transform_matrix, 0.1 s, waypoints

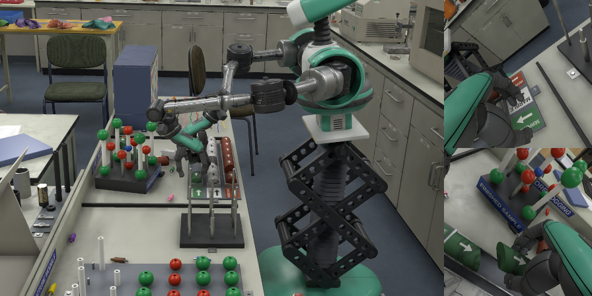R 499 196 872, 0 0 -100, 100 6 0, 32, tips 15 21 124, 23 68 126, 6 69 125, -10 42 59, -21 41 53. L 503 381 887, 0 0 -100, 100 3 0, 42, tips 15 -18 124, 24 -75 125, 7 -76 125, -10 -40 66, -21 -39 60. Base. Camera 492 1932 1562, -5 -93 -36, -100 4 3
right matrix: -0.057 0.998 -0.002 0.499 0.998 0.057 0.004 0.196 0.005 -0.002 -1.000 0.872; gripper: 0.032; thumb: 0.015 0.021 0.124; index: 0.023 0.068 0.126; middle: 0.006 0.069 0.125; ring: -0.010 0.042 0.059; little: -0.021 0.041 0.053
left matrix: -0.027 1.000 0.000 0.503 1.000 0.027 0.004 0.381 0.004 0.000 -1.000 0.887; gripper: 0.042; thumb: 0.015 -0.018 0.124; index: 0.024 -0.075 0.125; middle: 0.007 -0.076 0.125; ring: -0.010 -0.040 0.066; little: -0.021 -0.039 0.060
base: 0.000 0.000 0.000

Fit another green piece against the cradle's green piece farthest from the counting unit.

right matrix: -0.010 1.000 0.000 0.486 1.000 0.010 0.005 0.210 0.005 0.000 -1.000 0.872; gripper: 0.017; thumb: 0.016 0.033 0.122; index: 0.023 0.062 0.125; middle: 0.006 0.066 0.124; ring: -0.010 0.043 0.058; little: -0.021 0.041 0.052
left matrix: -0.020 1.000 0.002 0.503 1.000 0.020 0.010 0.380 0.010 0.002 -1.000 0.888; index: 0.024 -0.076 0.125; middle: 0.007 -0.075 0.125; ring: -0.010 -0.041 0.066
base: 0.000 -0.001 0.000
